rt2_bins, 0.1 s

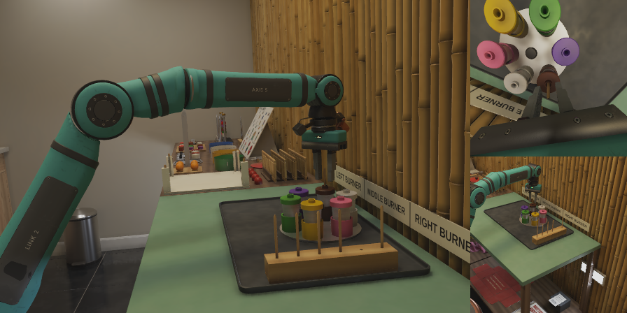R 759 511 928, 0 0 -100, -87 50 0, 27. Base. Camera 806 -617 1168, -25 96 -15, 97 24 -6

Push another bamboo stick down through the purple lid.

0 128 126 133 128 128 128 192 128 128 128
